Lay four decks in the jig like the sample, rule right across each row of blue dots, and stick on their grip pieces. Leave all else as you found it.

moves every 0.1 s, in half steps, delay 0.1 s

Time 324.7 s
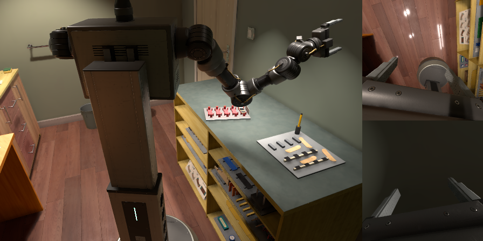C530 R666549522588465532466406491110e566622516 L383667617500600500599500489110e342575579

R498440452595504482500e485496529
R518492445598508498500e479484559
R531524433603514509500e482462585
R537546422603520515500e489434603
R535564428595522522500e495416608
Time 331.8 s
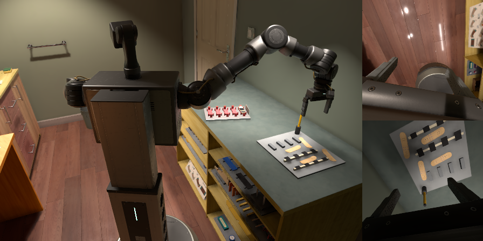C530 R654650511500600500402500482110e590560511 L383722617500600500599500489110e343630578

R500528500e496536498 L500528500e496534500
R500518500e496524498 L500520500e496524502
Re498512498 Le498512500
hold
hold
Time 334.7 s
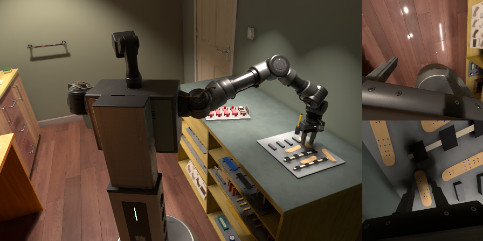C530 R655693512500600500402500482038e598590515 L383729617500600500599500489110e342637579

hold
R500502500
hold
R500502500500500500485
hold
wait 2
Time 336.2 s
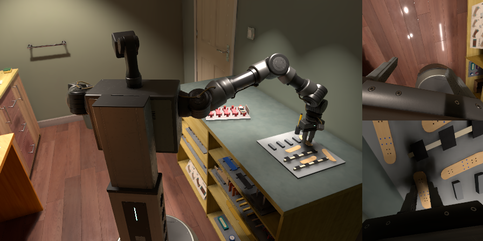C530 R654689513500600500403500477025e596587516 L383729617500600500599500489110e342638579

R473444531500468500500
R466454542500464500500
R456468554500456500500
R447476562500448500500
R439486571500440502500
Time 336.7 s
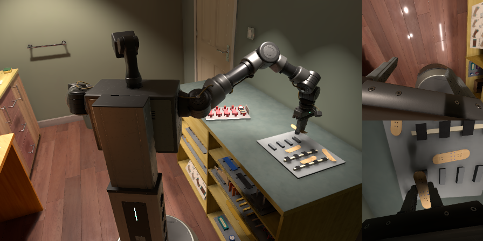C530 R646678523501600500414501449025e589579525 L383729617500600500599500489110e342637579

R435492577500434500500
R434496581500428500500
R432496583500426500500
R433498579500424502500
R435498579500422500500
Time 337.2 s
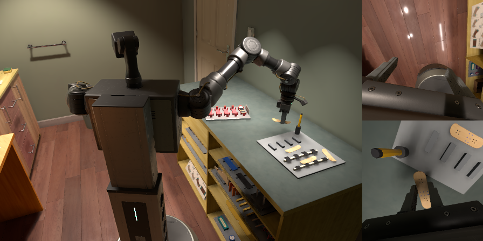C530 R630676543501600500459500409025e574578543 L383729617500600500599500489110e342638579

R435498577500422500500
R435496577500424500500
R435498575500424500500
R437498577500422500500
R437498577500422500500
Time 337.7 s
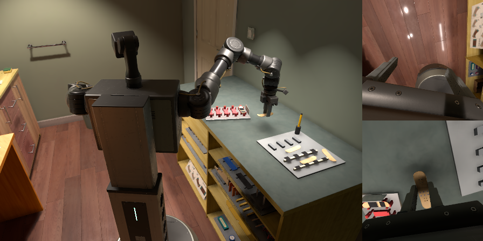C530 R612676564501600500533500406025e554581560 L383729617500600500599500489110e342638579

R435496577500422502500
R433496579500424502500
R432496583500424500500
R430498585500424500500
R428500587500426500500
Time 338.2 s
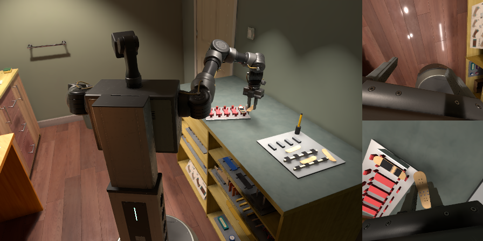C530 R595675585500600500585500447025e539585568 L383729617500600500599500489110e342638579

R428506585500432500500
R433512579502440500500
R447522564502452502500
R460532550500462502500
R475540533500474500500
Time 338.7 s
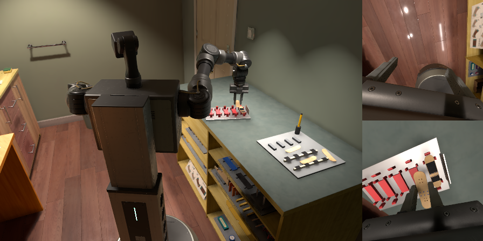C530 R580678602500600500600500491025e530590572 L383729617500600500599500489110e342638579

R487540519502484500500
R494524506502492500500
hold
hold
hold
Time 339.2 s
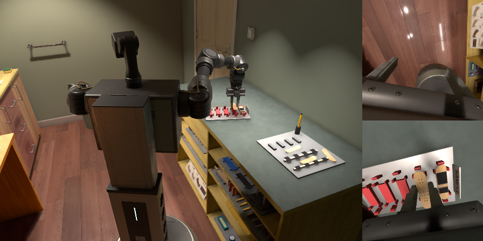C530 R578685606500600500600500502025e529596573 L383729617500600500599500489110e342638579

hold
hold
R500500500
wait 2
R498512498
R496522494
R496526494
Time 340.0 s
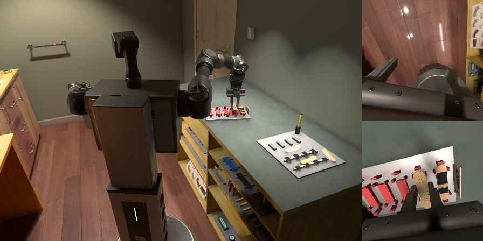C530 R577687605500600500600500502025e528597574 L383729617500600500599500489110e342638579

R500522498
R500516500
R500512500
R500508500
R500504500500500500511
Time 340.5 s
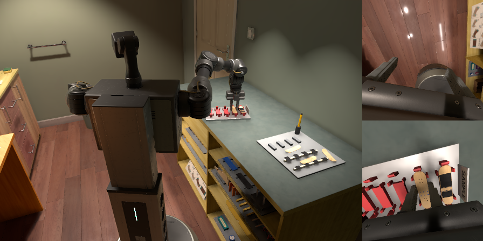C530 R577691605500600500600500502025e528600574 L383729617500600500599500489110e342638579

hold
hold
hold
R500500498
hold
hold
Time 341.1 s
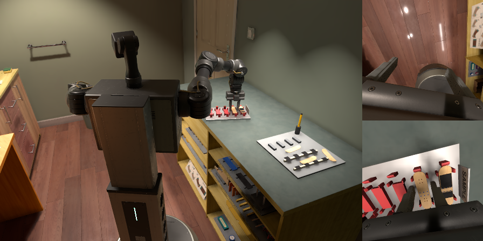C530 R577691605500600500600500502036e528600574 L383729617500600500599500489110e342638579

hold
R502484496
R506468490
R513458475500506500500
R522462459500510500500
R531470441500516500500
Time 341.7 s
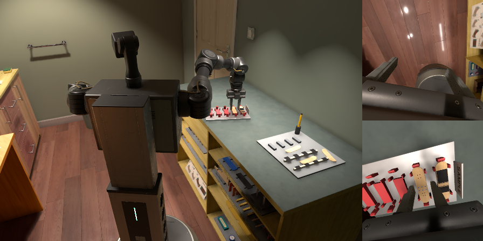C530 R578686603500600500600500501036e528597573 L383729617500600500599500489110e342638579

R541480426500520500500
R550490410500526500500e526480491
R556496397500530500500
R559500389498534500500
R561500387498538500500
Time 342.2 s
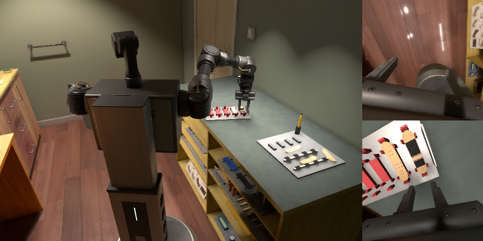C530 R589682583500600501598500482036e532591571 L383729617500600500599500489110e342637579

R561502389500540500500
R561502389500540500500
R561502387498540500500
R559502387498542500500
R559502387500542500500
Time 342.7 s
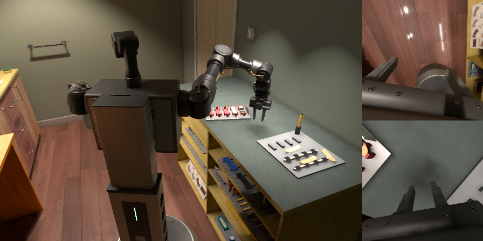C530 R604682555500600500586500449036e549591566 L383729617500600500599500489110e342637579

R559502387500542500500
R561502387500540500500e588494442
R561502389500536500500
R561502389498534500500
R559504389498532500500
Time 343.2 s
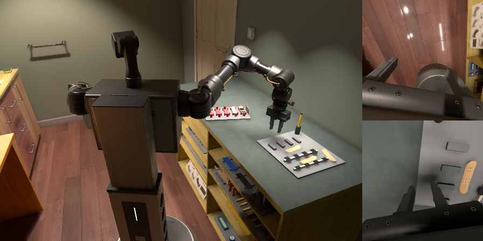C530 R619683526500600501563501422036e570590553 L383729617500600500599500489110e342637579

R554510402500528500500
R544518416500522500500
R531522443500514498500
R519522467
R505516488500502498500
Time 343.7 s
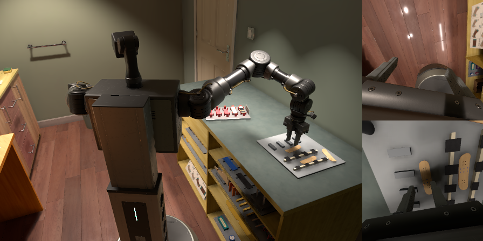C530 R632686503500600500544501410036e587592537 L383729617500600500599500489110e342637579

R500506498
hold
hold
hold
hold
hold
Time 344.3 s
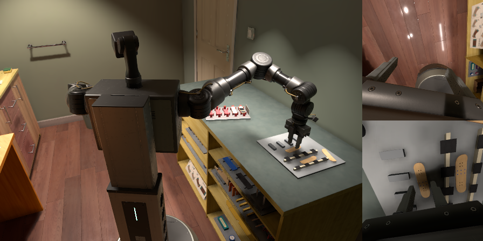C530 R632688501500600500544500410036e588594535 L383729617500600500599500489110e342637579

R500512500
R500524500
R502528498
R502524500
R500518500
R498512500
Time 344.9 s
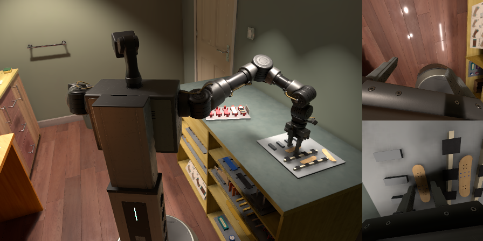C530 R633693501500600500544500410036e589598535 L383729617500600500599500489110e342637579

R500508500
R500504500
hold
R500502500500500502487
hold
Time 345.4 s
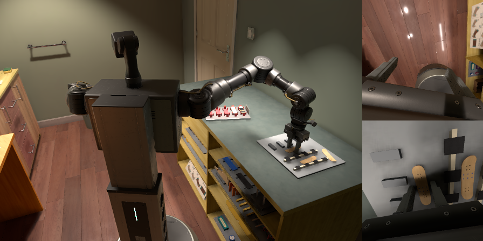C530 R633695501500600500544500410036e589598535 L383729617500600500599500489110e342637579

R500500500500500500500
hold
hold
hold
R498484502
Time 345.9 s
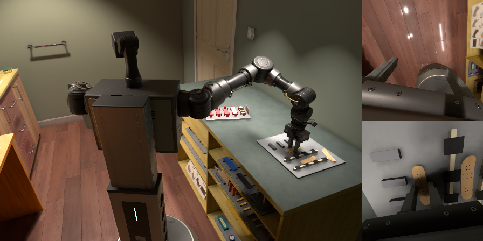C530 R633695501500600500544500410025e589598535 L383729617500600500599500489110e342637579

R494466506500498500500
R485452519500494500500
R475450533500490500500
R464458552500486500500
R455470566500482500500
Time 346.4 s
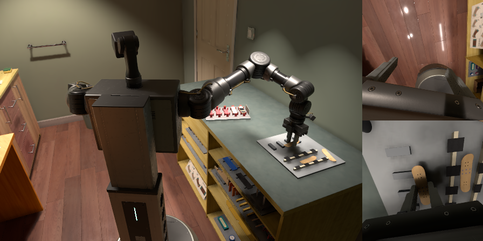C530 R629685506500600500548500412025e582592541 L383729617500600500599500489110e342637579

R444480583500476500500
R436488595500470500500
R429494605500466502500
R425496607500464502500
R423498610500460500500
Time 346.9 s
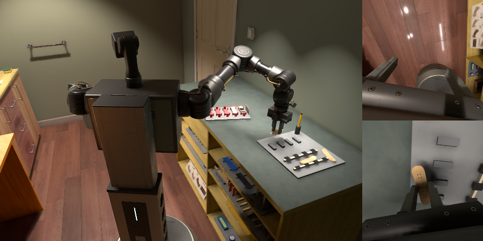C530 R614682529500600500568500426025e562590559 L383729617500600500599500489110e342637579

R423498610500460500500e398494553
R425496609500458500500
R425496609500458502500
R425496609500460500500
R425498609500460500500
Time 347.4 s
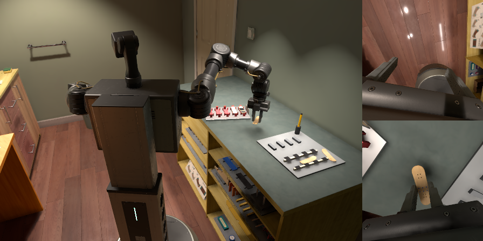C530 R595681557500600500589500455025e537589570 L383729617500600500599500489110e343637579

R425498609500460500500e422484511
R423498610500462502500e434478505
R425496609502464502500e440490505
R427498607502468500500e444504506
R430506601502472500500e454510506
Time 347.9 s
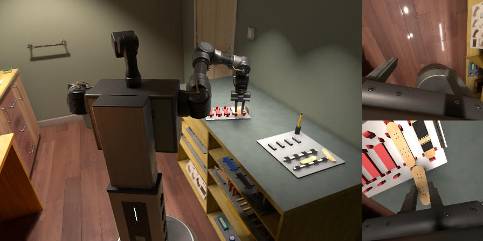C530 R576680585500600500599500487025e519588572 L383729617500600500599500489110e343637579

R440512587500478500500
R459522560500484500500
R478524535502492500500
R493516514
hold
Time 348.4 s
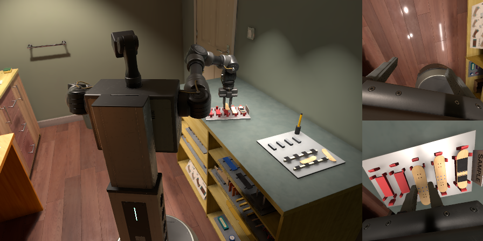C530 R564684602500600500600500502025e514592574 L383729617500600500599500489110e343637579

hold
hold
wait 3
R500510498
R500522498
R500528500
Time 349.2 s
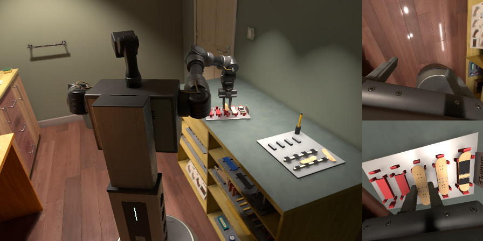C530 R564686602500600500600500502025e515593574 L383729617500600500599500489110e343637579

R500524502
R500518500
R500512498
hold
R500502500500500500511
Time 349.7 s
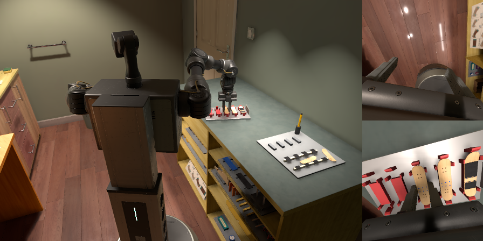C530 R564691602500600500600500502025e515596575 L383729617500600500599500489110e343637579

hold
R500502500
hold
hold
hold
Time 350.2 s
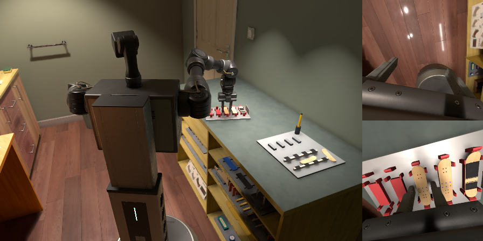C530 R564691602500600500600500502036e515596575 L383729617500600500599500489110e343637579

R502480498
R506462494500504500500
R513446485500512500500
R521446475500520500500
R534452462500526500500
R546464452500532500500
